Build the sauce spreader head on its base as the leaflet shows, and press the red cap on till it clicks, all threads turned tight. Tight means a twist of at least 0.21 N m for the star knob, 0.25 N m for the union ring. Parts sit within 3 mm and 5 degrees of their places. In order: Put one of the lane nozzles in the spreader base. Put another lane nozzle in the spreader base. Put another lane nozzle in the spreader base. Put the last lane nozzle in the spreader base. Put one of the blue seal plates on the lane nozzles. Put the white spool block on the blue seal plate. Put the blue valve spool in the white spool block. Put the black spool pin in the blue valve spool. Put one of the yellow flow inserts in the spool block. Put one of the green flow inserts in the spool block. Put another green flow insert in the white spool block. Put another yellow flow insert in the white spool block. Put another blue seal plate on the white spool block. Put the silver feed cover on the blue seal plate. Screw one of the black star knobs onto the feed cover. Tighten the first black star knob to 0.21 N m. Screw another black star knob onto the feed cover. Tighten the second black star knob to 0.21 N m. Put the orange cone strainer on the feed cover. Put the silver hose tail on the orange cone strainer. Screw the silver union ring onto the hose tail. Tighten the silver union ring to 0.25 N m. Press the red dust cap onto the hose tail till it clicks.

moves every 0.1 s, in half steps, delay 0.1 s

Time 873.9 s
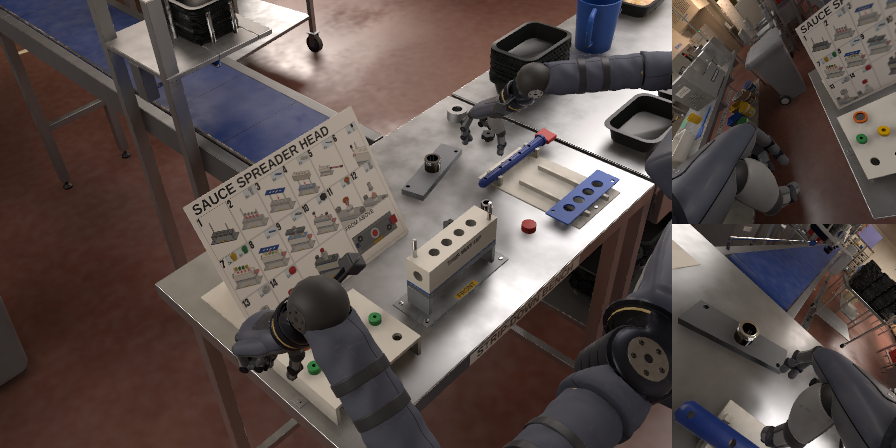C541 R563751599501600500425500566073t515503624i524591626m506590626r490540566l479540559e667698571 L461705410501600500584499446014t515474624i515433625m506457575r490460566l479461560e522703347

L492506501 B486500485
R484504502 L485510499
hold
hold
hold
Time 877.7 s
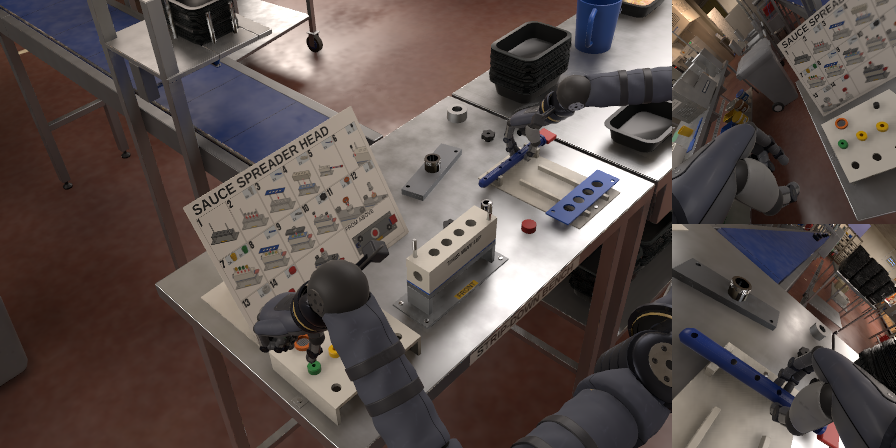C541 R584758597500600500431500572018t515531624i524564626m506564625r490540565l479540559e681700564 L468704417500600500579500439014t515474624i515433625m506457575r490460566l479461560e523703348

R501476497t502520493r500500497
R501452491498500501500m499489496r500500497l501501498
R497436463497500499500l501501498
R494432430497500497500r500500497l501501498e501472496
R490444408496500495500r500501497l500500498e492468496
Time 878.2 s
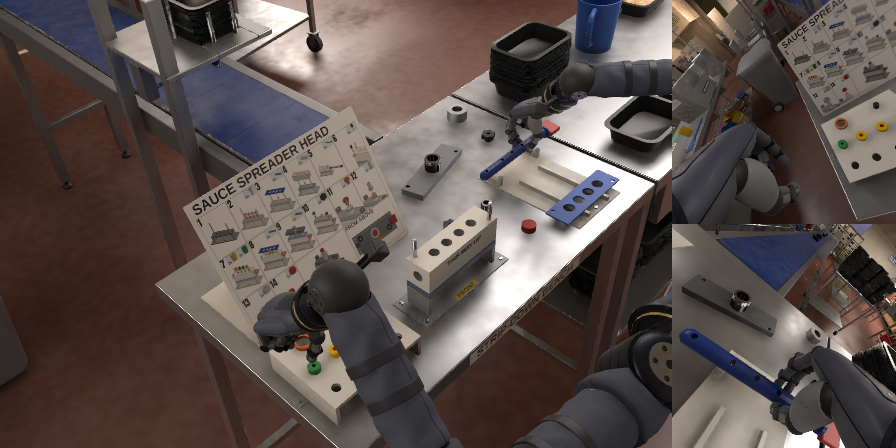C541 R584748591501600499431501572016t515532624i524563625m506563625r490540561l479540555e681698563 L469704417500600500579500439014t515474624i515433625m506457575r490460566l479461560e523703348

R490456402496500495500e486470497
R490468397494500496500r500501498l500500498e482474498
R489476395493500494500e472474500
R489484393493500494500e466472500
R490494397493500494500r500501499l500501499
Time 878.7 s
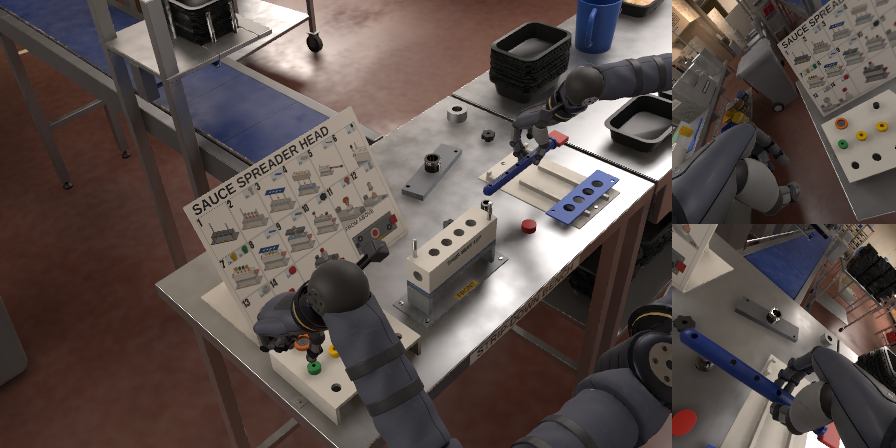C541 R582739567504600495431506572016t515531624i524563625m506563625r490541557l479541552e678690563 L469704417500600500579500439014t515474624i515433625m506457575r490460566l479461560e523703348

R493510422
R495520451497500497500
R497518475r500501499
R500510489
hold
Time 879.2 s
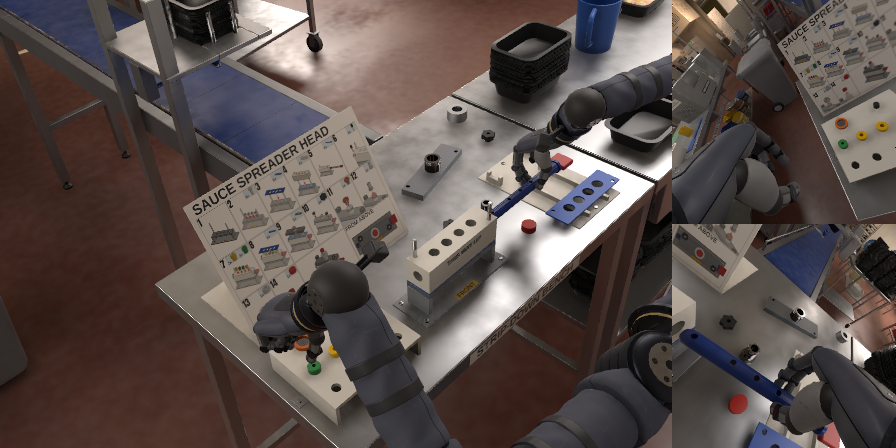C541 R580741549508599492432511572016t515531624i524563625m506563625r490542556l478542551e670687563 L468704417500600500579500439014t515474624i515433625m506457575r490460566l479461560e523703348

hold
hold
R496498499499498503500
R494498500
R496498499499498503500
R497498497
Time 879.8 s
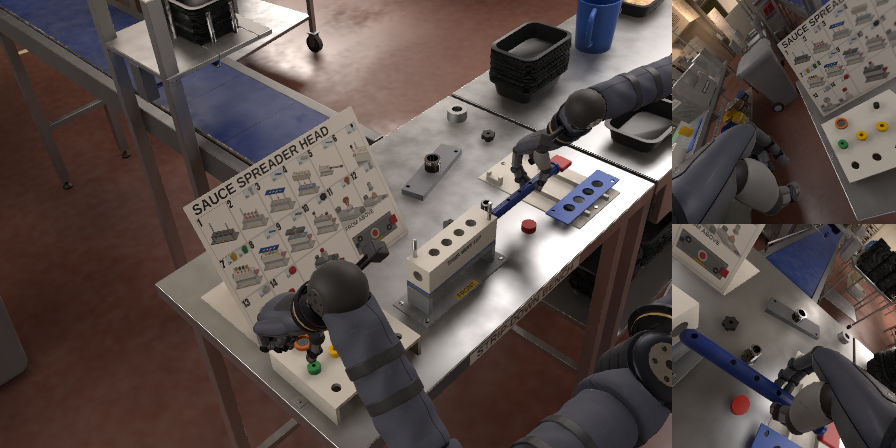C541 R580741548507599492431511571016t515531624i524563625m506563625r490542556l478542551e670688563 L469704417500600500579500439014t515474624i515433625m506457575r490460566l479461560e523703348

R497498497
R496498495
R495500493
R493500492
R490498491
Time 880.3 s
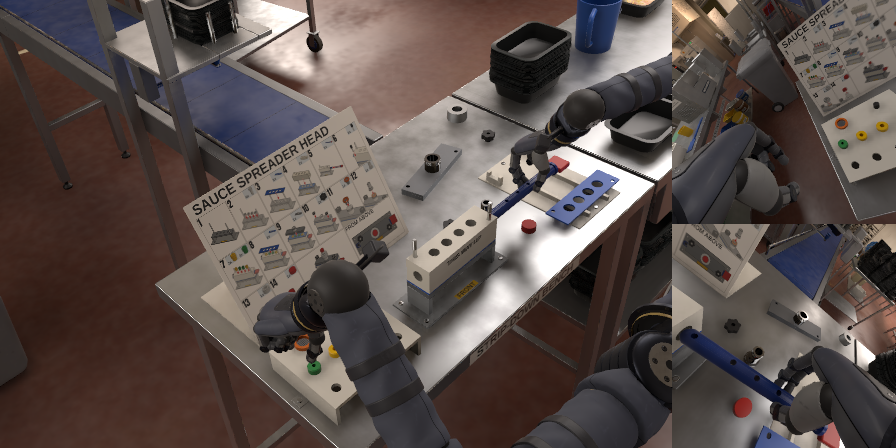C541 R579741547506599491430511571016t515531624i524563625m506563625r490542556l478542551e669688563 L469704417500600500579500439014t515474624i515433625m506457575r490460566l479461560e523703348

R487498488
R480500482
R471500472e460484495
R460498461
R453498453
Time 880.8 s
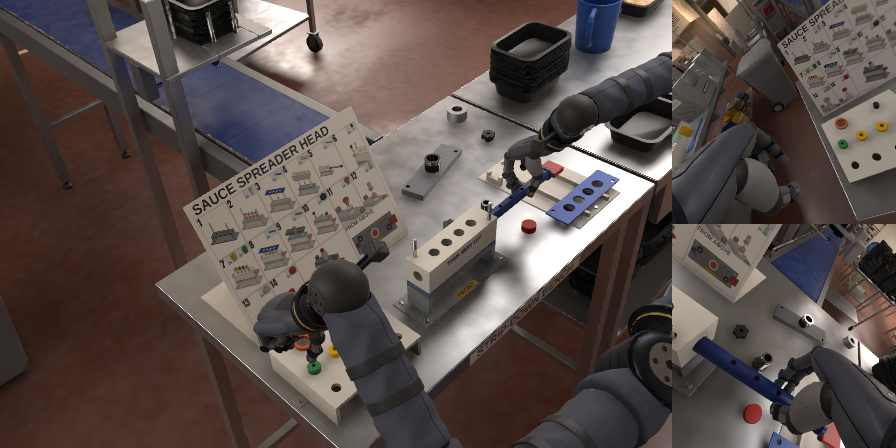C541 R574741543506599491430511571016t515531624i524563625m506563625r490542556l478542551e662686563 L469704417500600500579500439014t515474624i515433625m506457575r490460566l479461560e523703348

R451498452
R451498454
R456498456e438484482
R463500462
R473498474
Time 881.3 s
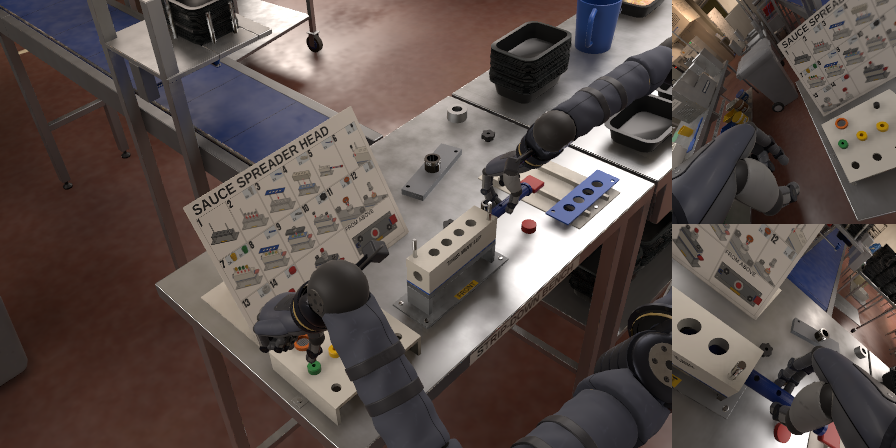C541 R561741531507599491430511571016t515531624i524563625m506563625r490542556l478542551e645682559 L468704417500600500579500439014t515474624i515433625m506457575r490460566l479461560e523703348

R486500484
R493498494
hold
Rt501521492m500491496
hold
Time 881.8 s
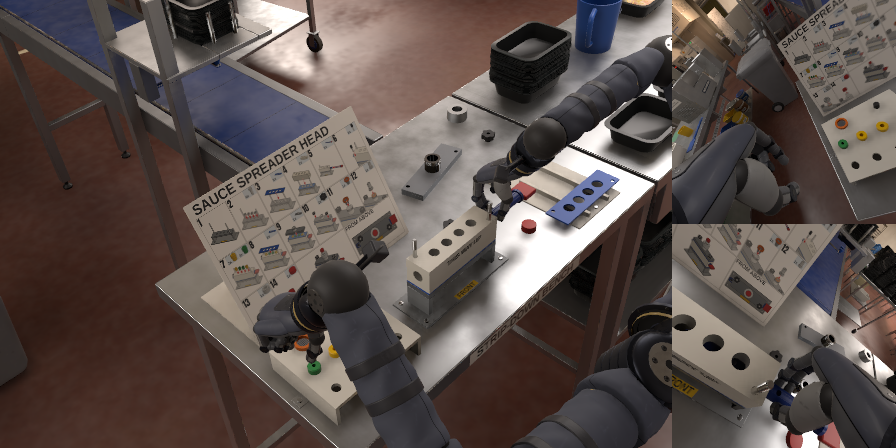C541 R557741527507599491430511571016t515531624i524563625m506563625r490542556l478542551e639681557 L469704417500600500579500439014t515474624i515433625m506457575r490460566l479461560e523703348

R500500500t501516495i499492498m500493497
Rt500505499i500497499m500497499
Rt500499500i500501500m500501500
Rt500498500i500502500m500502500
Rt500497500i500503500m499503500
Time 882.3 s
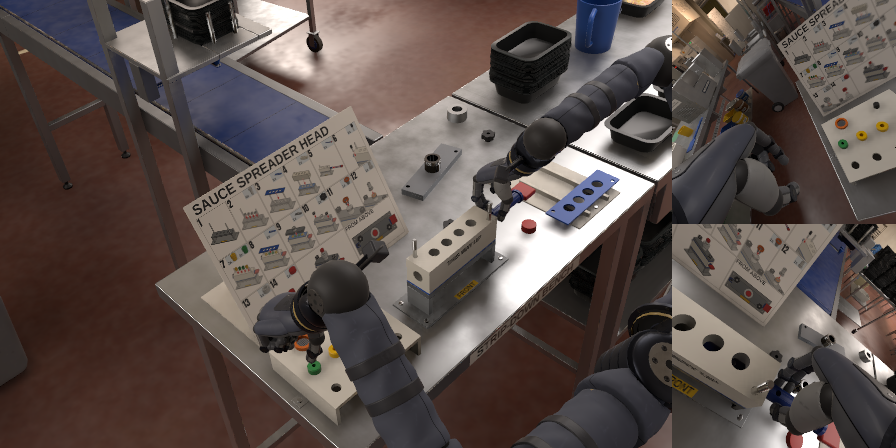C541 R557741527506599491430511571019t515530624i524564626m506564625r490542556l478542551e639681557 L468704416500600500579500439014t515474624i515433625m506457575r490460566l479461560e523703348

Rt500496500i500504500m499504500
R503498501t500489500i500511500m500511500r500500503l500499501
R512500509503500501500t500485500i499515500m501515500r500499504l501498505
R522500520r500498507l500499504
R538500533503500503500r500500504l500499503
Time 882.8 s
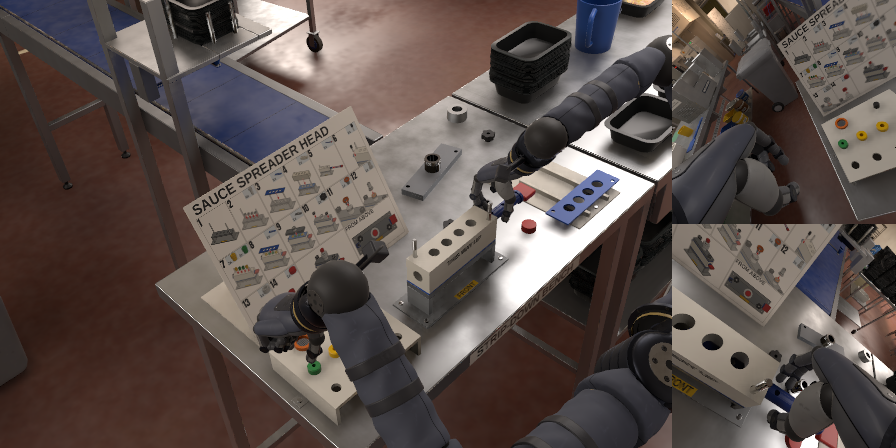C541 R558741527506600492430510571042t515519625i524576626m506576625r490542558l478540553e640681558 L468704416500600500579500439014t515474624i515433625m506457575r490460566l479461560e523703348

R547500542507500506500r499500503l500500502
R555500550508502505500r500500502e574506516
R556500550508502505500r500500502l500500502e577510512
R549500542506502504500r500500502e569512509
R537502531503500503500l500500502
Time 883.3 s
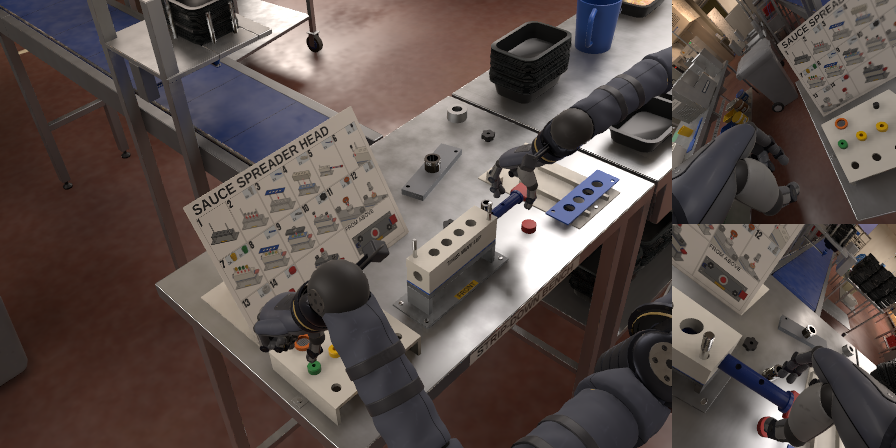C541 R570741539501600498431502572054t515512624i523581626m506582625r490541564l478540557e657683562 L469704417500600500579500439014t515474624i515433625m506457575r490460566l479461560e523703348

R520500518503500501500r500499501
Rr500499501l501500501
hold
Rl501499501
Rt500504500i500496500m500496500
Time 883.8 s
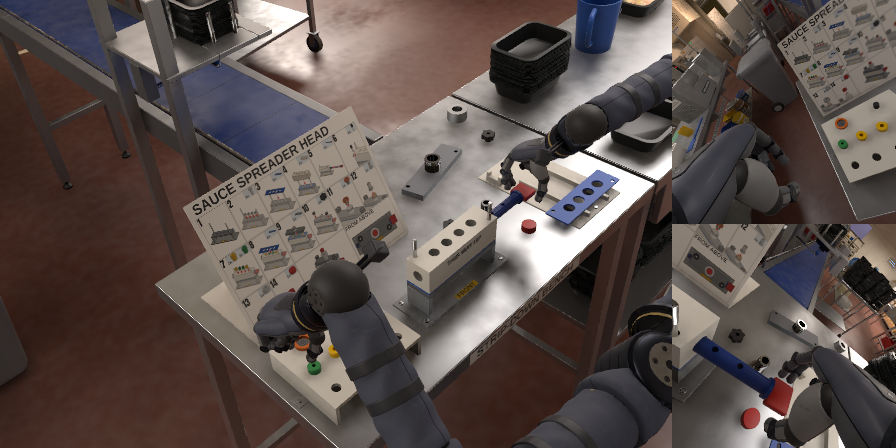C541 R575741543500600500431500572054t515512624i523581626m506582625r490540566l479540559e665685563 L468704416500600500579500439014t515474624i515433625m506457575r490460566l479461560e523703348

Rt500505500i500495500m500495500
Rt500505500i500495500m500495500
Rt500504500i500494500m500495500
Rt500504500i500494500m500495500
Rt500504500i500494500m500495500
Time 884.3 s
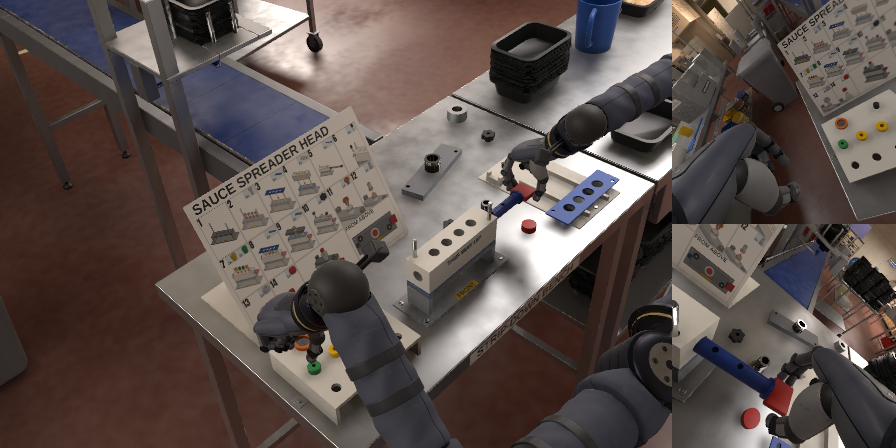C541 R575741543500600500431500572043t515518624i523575626m506576625r490540566l479539560e664685563 L469704416500600500579500439014t515474624i515433625m506457575r490460566l479461560e523703348

Rt500504500i500499500m500495500
Rt500505499i500496499m500497499
Rt501519496i499490498m500492497r500500498l500500498
Rt503531490i498483495m499486494r500500497
R499500498t503535488i498482495m499484494r500500497l501500497
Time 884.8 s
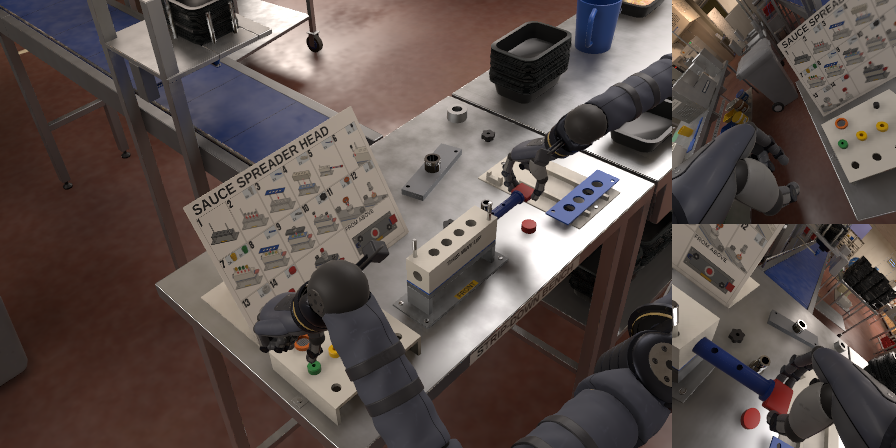C541 R575741543500600500431500572035t515521624i523571626m507571625r490540565l479539559e664685563 L469704416500600500579500439014t515474624i515433625m506457575r490460566l479461560e523703348

R490500491t503535488i498480495m499483494r500500497
R480498482r500500497l501501497
R467498467r500500497
R455500459i498480494r500500497l500500498
R451500452r500500497l500500498e429482486
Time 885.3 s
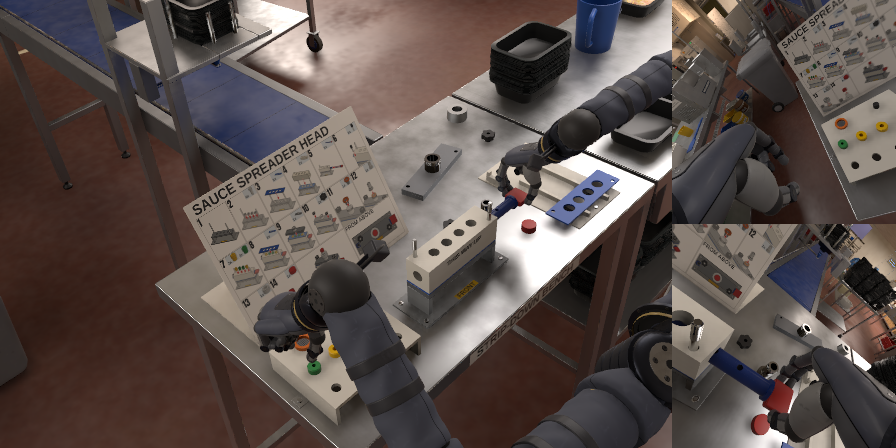C541 R570741538500600500431500572034t515522624i523571626m506571625r490540561l479540555e658684562 L469704417500600500579500439014t515474624i515433625m506457575r490460566l479461560e523703348

R451500452e429482481
R457500458r500501498l500501498e438486482
R466500466
R477500477
R486500484r499501499l500501499
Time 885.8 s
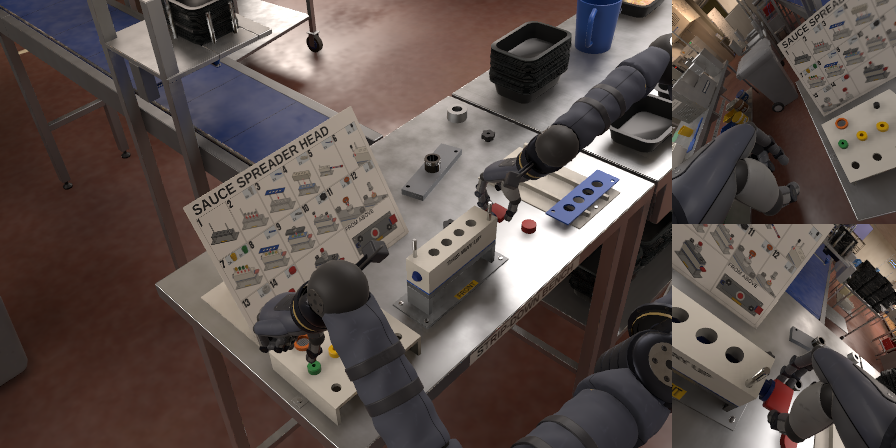C541 R558741528500600500431500572034t515522624i523571626m506571625r490541558l479540552e641680558 L468704416500600500579500439014t515474624i515433625m506457575r490460566l479461560e523703348

R490500489
R493500492
R496500495r500501499l500501499
hold
hold
hold
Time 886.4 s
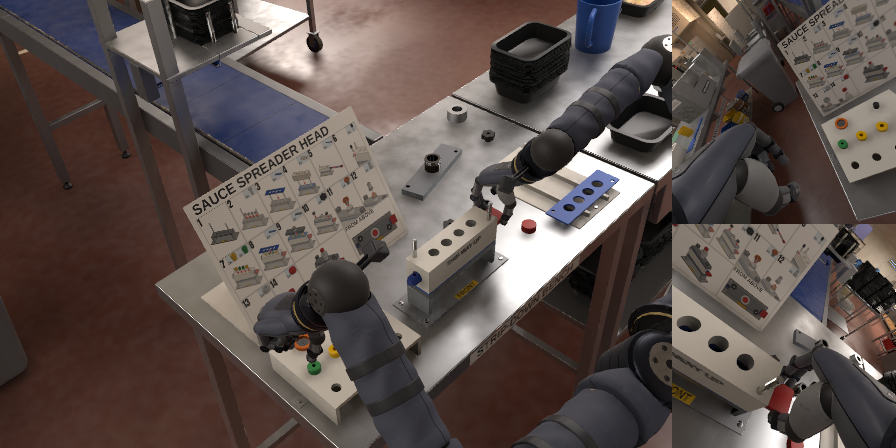C541 R556741526500600500431500572034t514522624i523571626m506571625r490542556l478542551e637680556 L469704417500600500579500439014t515474624i515433625m506457575r490460566l479461560e523703348

Rt502518496i500490498m500491498 L503514520500502500500
R499500498500498500500t501500500i500499500m500499500 L508528546500504500500
Rt500499500i500501500m500501500 L515540571500506500500
Rt500498500i499503500m500503500 L518546589500506500500
Rt500497500i500504500m500504500 L520550597500506500500
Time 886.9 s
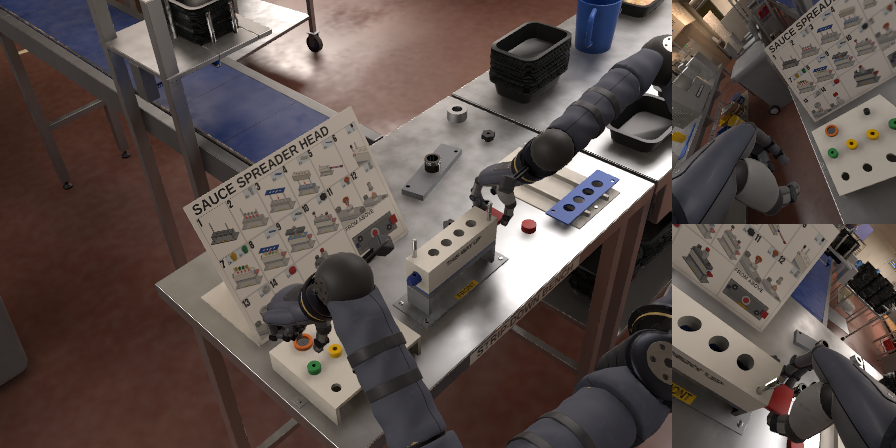C541 R556741525500600500431500572038t514519624i523572626m506572626r490542556l478542551e637680556 L471710428500600500577500436014t515474624i515433625m506457575r490460566l479461560e522703350

R500496500t500493500i500507500m500508500r500499502l500499501 L521550599500506500500
R501478502t501486500i501514500m500515500r500498506l501497503 L521550599503508501500
R504456505t501487500i501513500r500500505l500498504 L521550599503508501500
R521440518r500500503l501498504 L520550597500506500500e471494555
R541434532t500497500r500500502l501500505 L520552595500506500500e473494559
